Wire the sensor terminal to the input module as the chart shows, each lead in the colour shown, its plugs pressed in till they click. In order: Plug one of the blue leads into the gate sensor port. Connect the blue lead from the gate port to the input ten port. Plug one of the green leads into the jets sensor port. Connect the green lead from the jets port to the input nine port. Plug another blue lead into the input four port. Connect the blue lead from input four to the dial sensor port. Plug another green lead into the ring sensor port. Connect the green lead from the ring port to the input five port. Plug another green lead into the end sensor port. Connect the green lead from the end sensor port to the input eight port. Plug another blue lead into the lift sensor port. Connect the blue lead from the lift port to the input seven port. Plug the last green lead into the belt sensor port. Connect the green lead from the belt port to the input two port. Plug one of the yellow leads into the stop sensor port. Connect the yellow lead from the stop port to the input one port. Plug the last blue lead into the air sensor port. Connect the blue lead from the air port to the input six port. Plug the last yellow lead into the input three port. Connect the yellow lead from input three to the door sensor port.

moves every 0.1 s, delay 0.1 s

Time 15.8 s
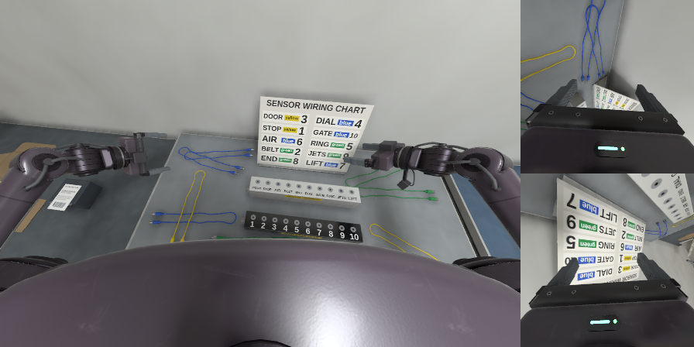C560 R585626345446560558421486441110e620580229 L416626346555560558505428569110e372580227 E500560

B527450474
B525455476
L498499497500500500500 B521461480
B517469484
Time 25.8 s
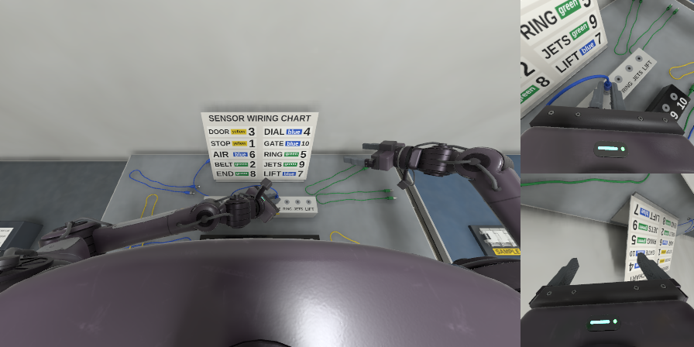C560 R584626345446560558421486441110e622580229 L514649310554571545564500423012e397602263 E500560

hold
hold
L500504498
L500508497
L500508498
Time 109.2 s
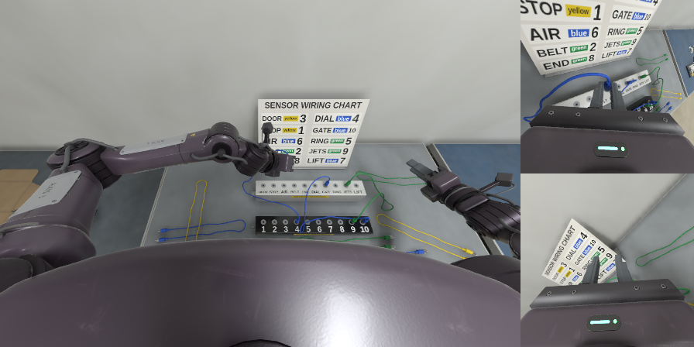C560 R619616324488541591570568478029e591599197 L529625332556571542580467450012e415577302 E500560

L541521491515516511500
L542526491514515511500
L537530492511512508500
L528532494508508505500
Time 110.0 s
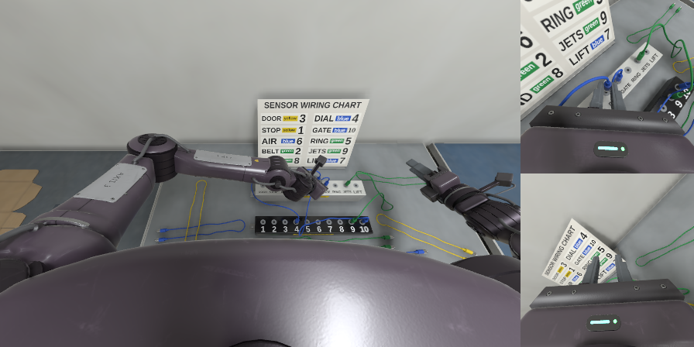C560 R619616324488541591570568478029e591599197 L555648327554570545564500423012e440580306 E500560

L499500499
hold
L499500499
L499504499
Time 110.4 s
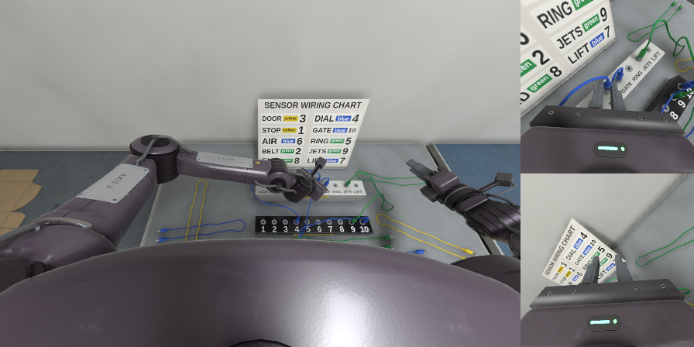C560 R619616324488541591570568478029e591599197 L555649327554571546564500423012e440580306 E500560

L499508499500501500500
L500508499
L499507499
L499506500
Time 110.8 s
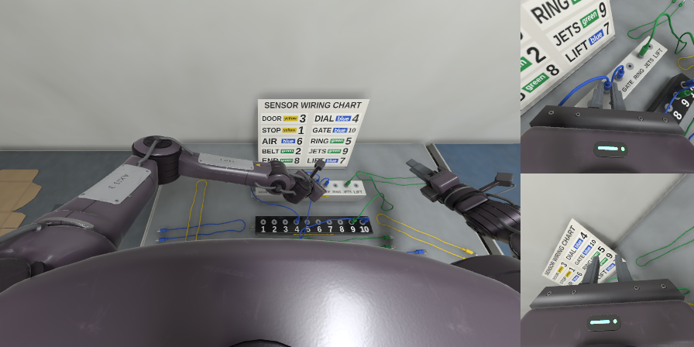C560 R619616324488541591570568478029e591599197 L555652327555571545563500423012e441581306 E500560

L499506499
L498508498
L498510498
L497512497
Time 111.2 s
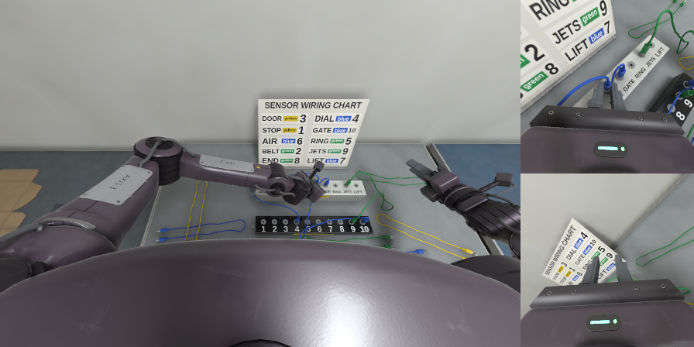C560 R619616325488541591570568478029e592599197 L555654328555569546564500423012e442582306 E500560

L497513497
L497511497
L496510497
L497506498
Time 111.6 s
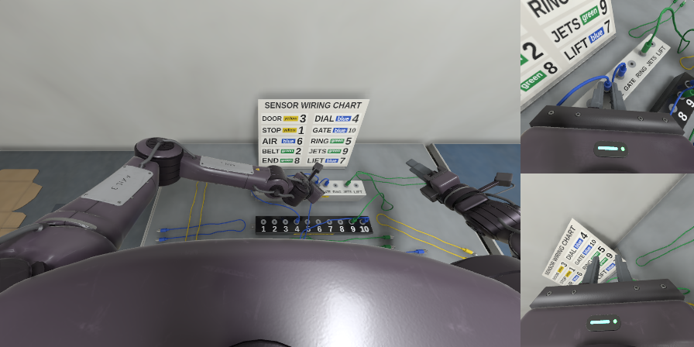C560 R619616325488541591570568478029e592599197 L555655328556569546564500423012e442582306 E500560

L498501499
L499500499
hold
hold
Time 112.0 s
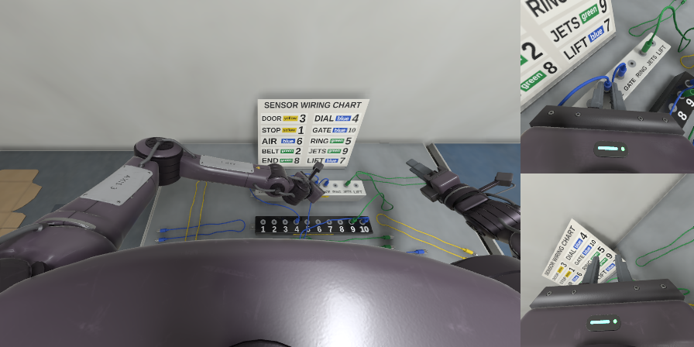C560 R619616325488541591570568478029e591599197 L555655327555570545564500423012e441582305 E500560

hold
L498500499500500500516
hold
hold
hold
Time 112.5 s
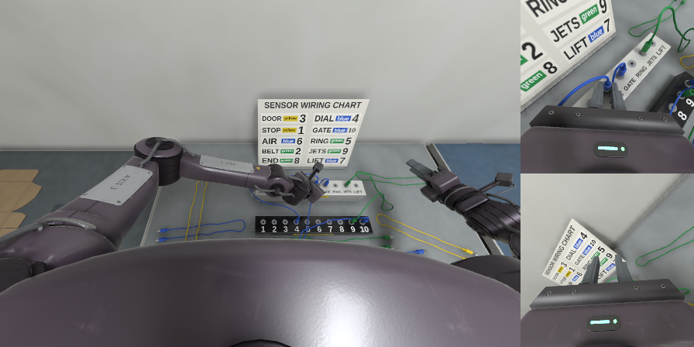C560 R619616324488541591570568478029e591599197 L555655327555570545564500423026e441582305 E500560

L498497498
L492486492
L484474489
L475468495499499499500
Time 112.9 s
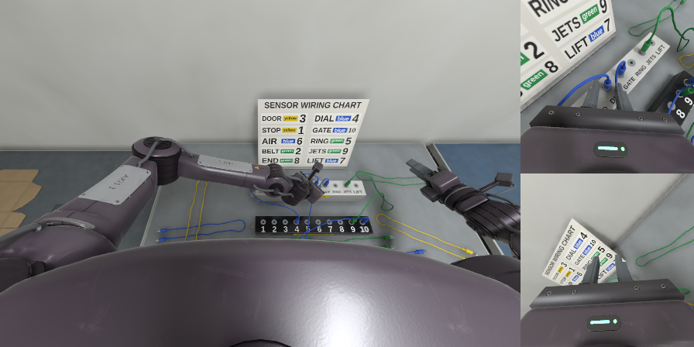C560 R619616324488541591570568478029e591599197 L553652326555571545564500423028e439581306 E500560

L468467504497497498500
L462470513495495496500
L457474518493494495500
L454477520491492494500
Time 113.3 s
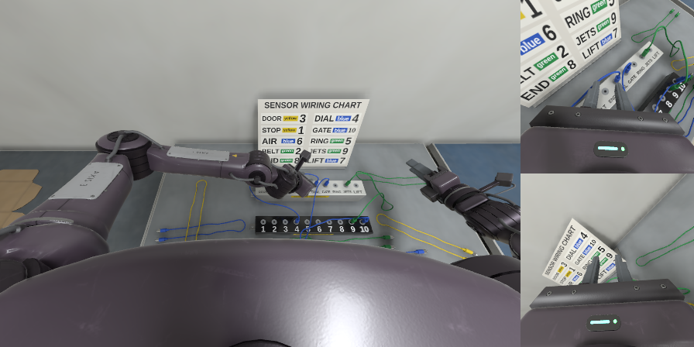C560 R619616324488541591570568478029e591599197 L538638329555571544568493427028e419575305 E500560

L453479520490491493500
L452482518489490493500
L450483517489490492500e459485479
L450484515489490492500
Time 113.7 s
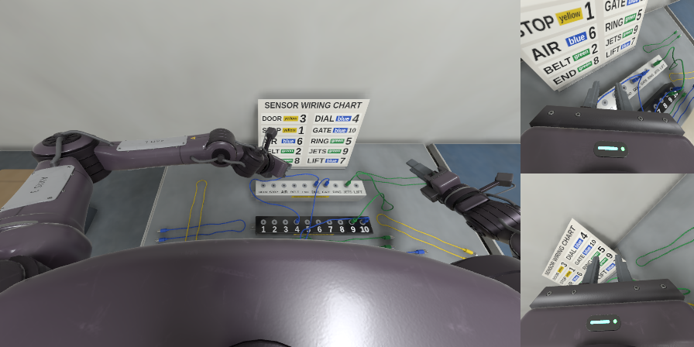C560 R619616324488541591570568478029e591599197 L517629337557571541575474439028e399569296 E500560

L449486514488489492500
L448487512487489492500
L448488510487489492500
L448489509487489492500
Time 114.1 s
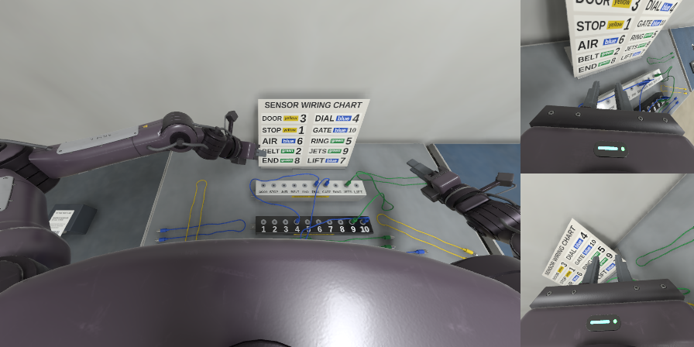C560 R619616324488541591570568478029e592599197 L494623344559572537580455459028e384563283 E500560

L446490507486488493500
L446491504485488493500
L446492502486488493500
L446493500486487493500
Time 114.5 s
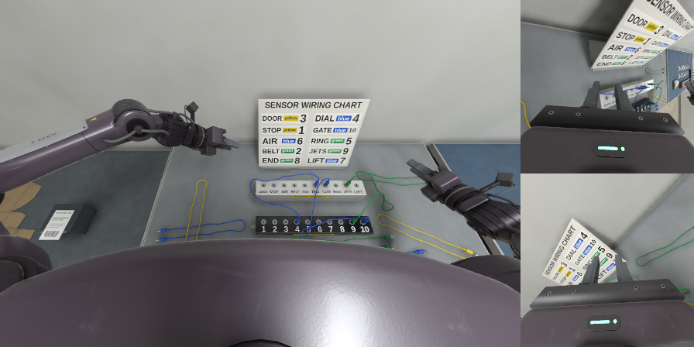C560 R619615324488541591570568478029e592599197 L474619347561572533579441482028e377559273 E500560

L446494497485488493500
L446495494485488493500
L446497492485488493500
L447497490486488494500
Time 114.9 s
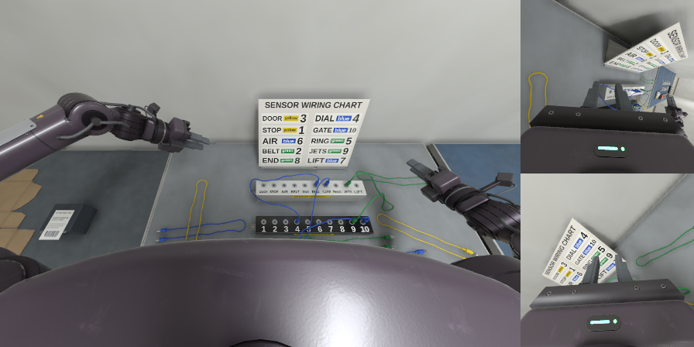C560 R620615324488541591570568478029e592599197 L450616346563572528573432512028e371555260 E500560

L447498487486488495500
L448499483486489495500
L450500481486490495500
L455501480489491496500
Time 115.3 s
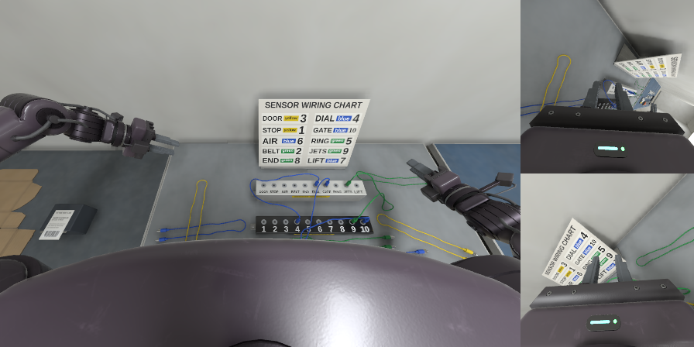C560 R620615325488541591570568478029e592599197 L423615340565572524560432542028e368550248 E500560

L463502481492493497500
L480501488495497499500
L495500496
L501499499500500500500
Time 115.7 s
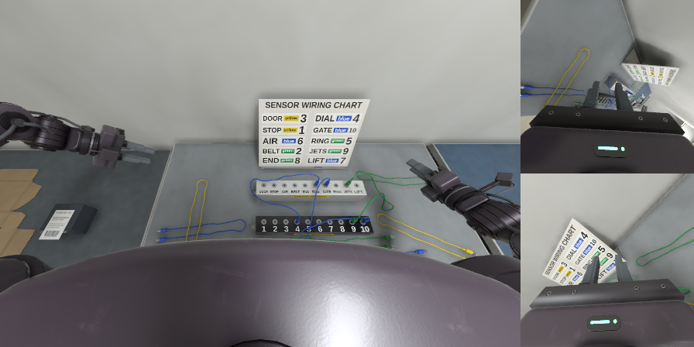C560 R620615325488541591570568478029e593599197 L410616334566572521554435554028e368548244 E500560

hold
hold
hold
hold
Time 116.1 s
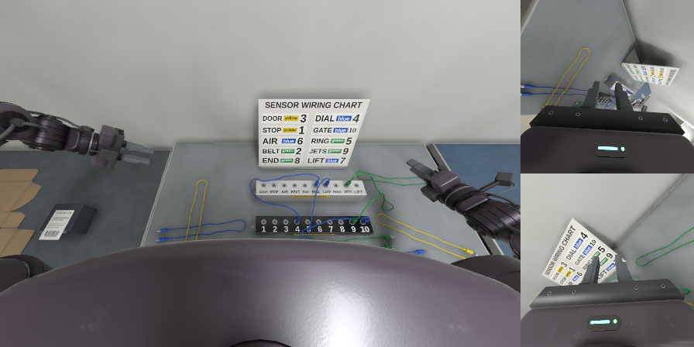C560 R620615325488541591570568478029e592599197 L410616334566572521554435554028e368548244 E500560

L501500499
hold
L502500499
hold
hold
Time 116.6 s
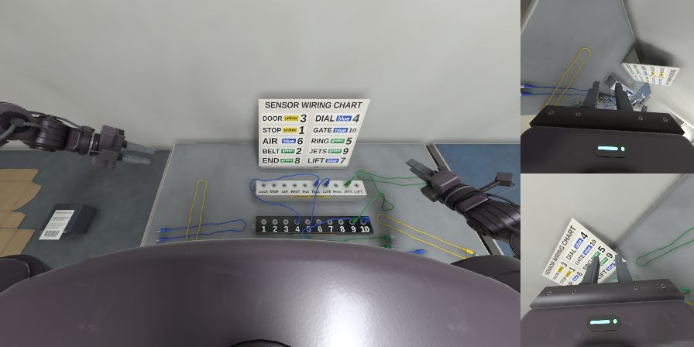C560 R620615325488541591570568478029e592599197 L411616334566572521554435554028e368548244 E500560

hold
B501497497
L500499499 B502488488
B503475475
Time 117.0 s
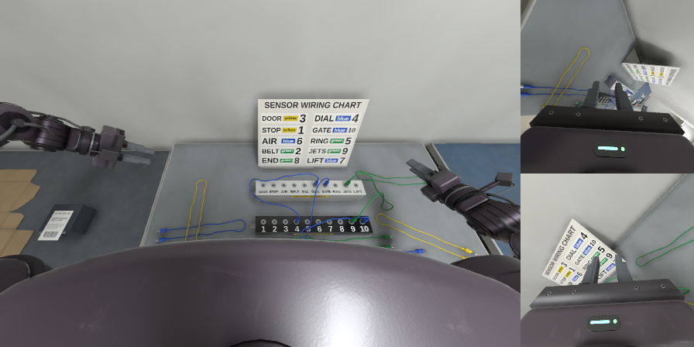C560 R620615325489541591570568478029e594599198 L411617334566572522553435554028e370548244 E500560

B505462462
B506453452
B507447447
B507444444
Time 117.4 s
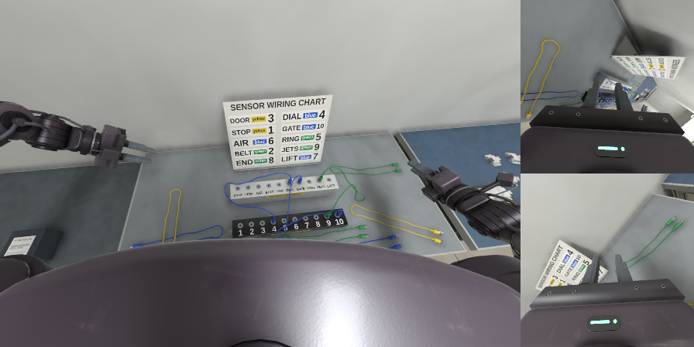C560 R621616325489541590570568478029e591599199 L412616334566572521554435554028e366548240 E500560

B506445445
B505450449
B505457456
B505467466
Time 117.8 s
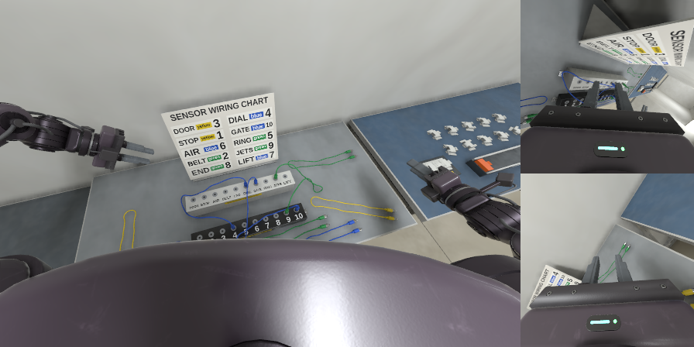C560 R619616324488541591570568478029e591599197 L410616333565573521554435554028e367548243 E500560

B503479478
B501492491
hold
hold
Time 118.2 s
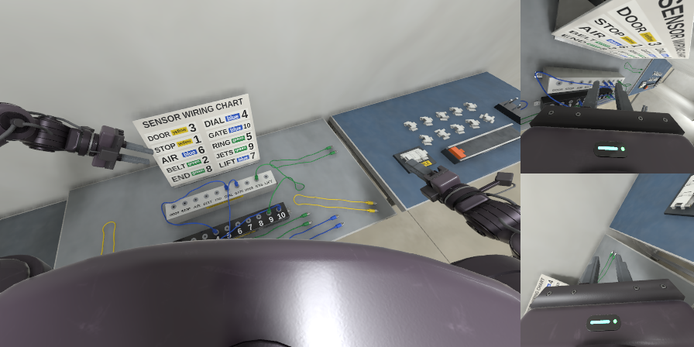C560 R618616324488541591570568478029e590599197 L409616333565572521554435554028e367548243 E500560

hold
hold
hold
hold
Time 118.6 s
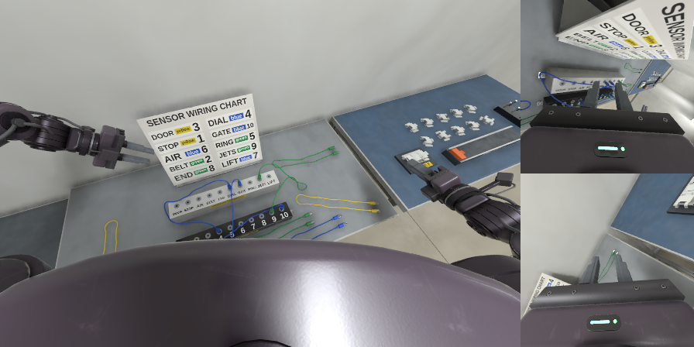C560 R620615325488541591570568478029e592599197 L411616334566572521554435554028e368548244 E500560

hold
hold
hold
R497490505498505505500
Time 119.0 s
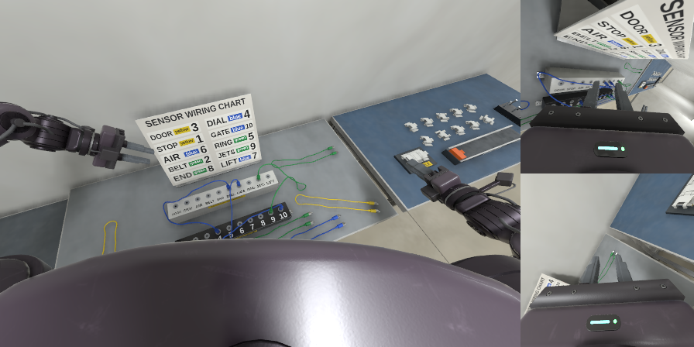C560 R620615325488541591570568478029e592599197 L411616334566572521554435554028e368548244 E500560

R494482512496510511500
R493483516495513515500
R492490516494516518500
R492494515494518519500
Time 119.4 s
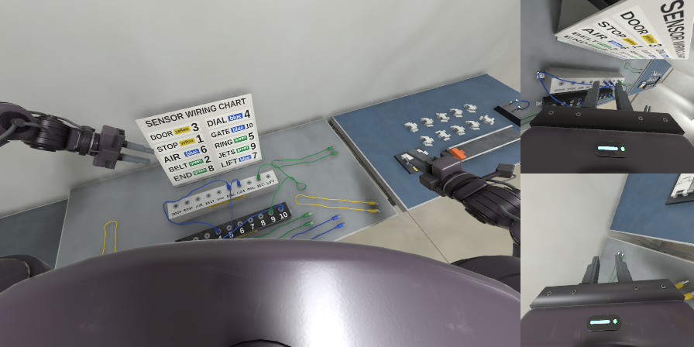C560 R617610330495545589552577464029e594600201 L411616334566572521554435554028e368548244 E500560

R493496513494518519500
R493498513495518518500
R493501513496519518500
R493502513497520517500
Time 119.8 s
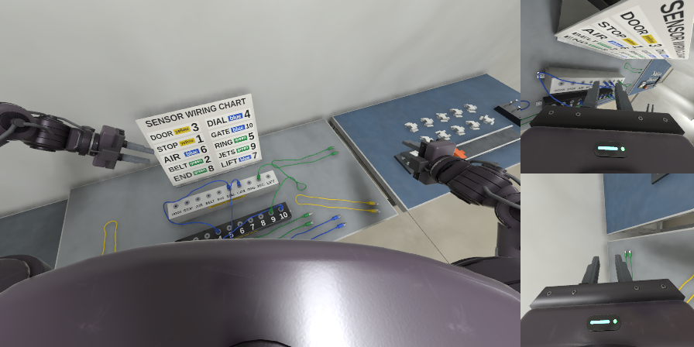C560 R613609338507553584511584446029e598604212 L411616334566572521554435554028e368548244 E500560

R493503513498520517500
R493504513498520517500
R493506513498520517500
R493507513500521516500
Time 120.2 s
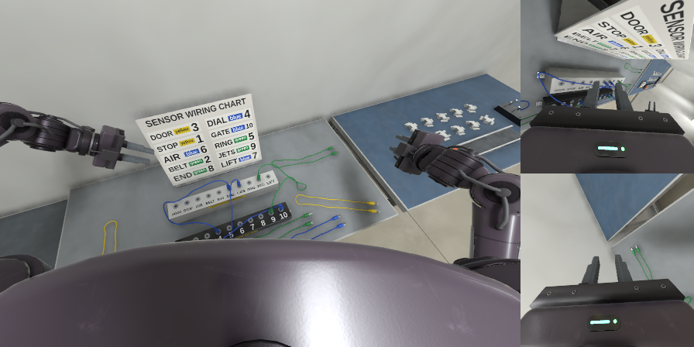C560 R610610343517558579477581446029e599606219 L411616334566572521554435554028e368548243 E500560

R494508513500521516500
R493508513501521516500
R493509513502522515500
R494511513502522514500
